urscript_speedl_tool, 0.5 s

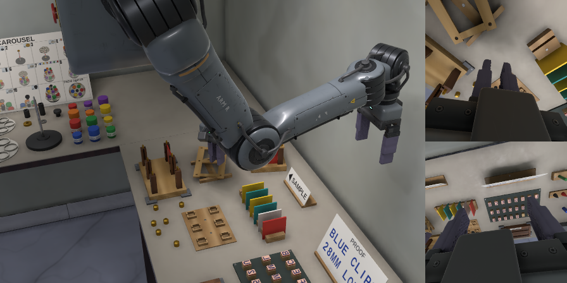R 352 667 1005, 0 100 0, 29 0 -96, 94. L -11 921 1337, 0 100 0, 80 0 -60, 18. Base. Camera 1035, -1 54 84, 100 3 0

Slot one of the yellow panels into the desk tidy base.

speedl(in_tool([0.000, 0.000, 0.000, 0.00, 0.00, 0.00]), a=5) # right
rq_move(0) # right
speedl(in_tool([0.011, 0.145, 0.012, 0.00, 0.00, 0.72]), a=5) # left
rq_move(207) # left
set_base([0.000, 0.000, 0.000])
